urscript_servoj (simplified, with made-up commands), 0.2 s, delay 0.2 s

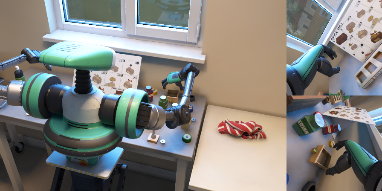R joints 56 26 -19 60 71 -81 -98, 655 -232 93, 47 4 -88, -6 100 1, 86, tips 15 -4 125, 24 97 125, 6 98 125, -10 41 66, -22 39 60. L joints 72 117 -63 132 75 -32 11, 434 417 249, 40 19 -89, -89 30 -34, 36, tips 15 -22 124, 24 -72 126, 6 -72 125, -10 -40 66, -21 -39 60. Torso joints 277. Base. Camera -828 -519 1064, 79 25 -57, 30 -95 0
right: servoj([0.9812, 0.4555, -0.3306, 1.0554, 1.2453, -1.4196, -1.7096])
right: rq_move(26)
right: set_thumb([0.015, -0.004, 0.125])
right: set_index([0.024, 0.097, 0.125])
right: set_middle([0.006, 0.098, 0.125])
right: set_ring([-0.010, 0.041, 0.066])
right: set_little([-0.022, 0.039, 0.060])
left: servoj([1.2504, 2.0351, -1.1032, 2.2997, 1.3054, -0.5519, 0.1969])
left: rq_move(161)
left: set_thumb([0.015, -0.022, 0.124])
left: set_index([0.024, -0.072, 0.126])
left: set_middle([0.006, -0.072, 0.125])
left: set_ring([-0.010, -0.040, 0.066])
left: set_little([-0.021, -0.039, 0.060])
set_torso([0.277])
set_base([0.000, 0.000, 0.0000])

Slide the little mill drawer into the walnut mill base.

right: servoj([1.0303, 0.4059, -0.3624, 0.9217, 1.2372, -1.4093, -1.8185])
right: rq_move(27)
right: set_little([-0.021, 0.039, 0.059])
left: servoj([1.2501, 2.0349, -1.1037, 2.2988, 1.3073, -0.5510, 0.1951])
left: set_little([-0.021, -0.039, 0.059])
